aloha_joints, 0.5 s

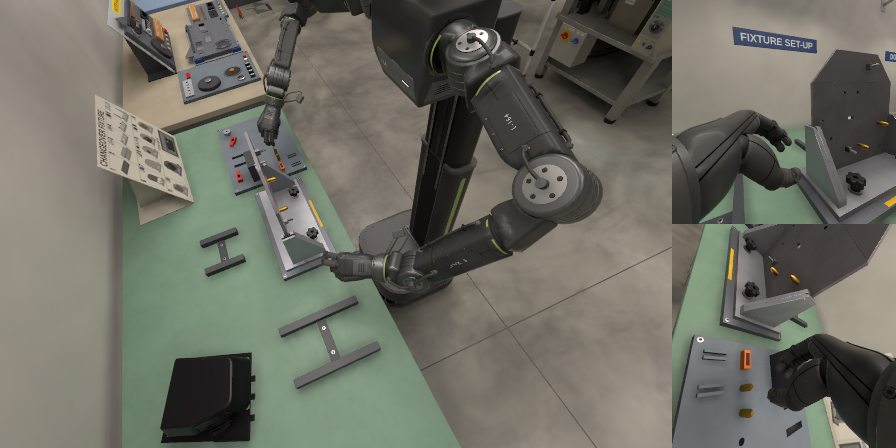R joints 71 68 -103 115 43 -31 17, 466 -231 991, 18 -14 -97, 65 76 1, 22, tips 13 22 104, 20 56 105, 5 56 105, -8 34 55, -18 33 50. L joints 70 82 -121 100 56 38 53, 447 314 1032, 30 -73 -61, -89 2 -46, 30, tips 12 -18 104, 20 -61 106, 5 -61 106, -8 -34 55, -18 -33 50. Torso joints 889. Base. Camera 518 687 1701, -13 -56 -82, -92 37 -11
[1.222, 1.424, -2.106, 1.743, 0.980, 0.657, 0.925, 0.38, 0.012, -0.018, 0.104, 0.020, -0.061, 0.106, 0.005, -0.061, 0.106, -0.008, -0.034, 0.055, -0.018, -0.033, 0.050, 1.231, 1.180, -1.802, 2.015, 0.750, -0.534, 0.302, 0.27, 0.013, 0.022, 0.104, 0.020, 0.056, 0.105, 0.005, 0.056, 0.105, -0.008, 0.034, 0.055, -0.018, 0.033, 0.050, 0.889, 0.000, 0.000, 0.000]

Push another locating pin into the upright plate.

[1.223, 1.424, -2.105, 1.744, 0.979, 0.656, 0.927, 0.38, 0.012, -0.017, 0.104, 0.020, -0.061, 0.106, 0.005, -0.061, 0.106, -0.008, -0.034, 0.055, -0.017, -0.033, 0.050, 1.268, 1.167, -1.926, 1.789, 1.215, -0.345, 0.075, 0.27, 0.013, 0.022, 0.104, 0.020, 0.056, 0.105, 0.005, 0.056, 0.105, -0.008, 0.034, 0.056, -0.018, 0.033, 0.050, 0.889, 0.000, 0.000, 0.000]
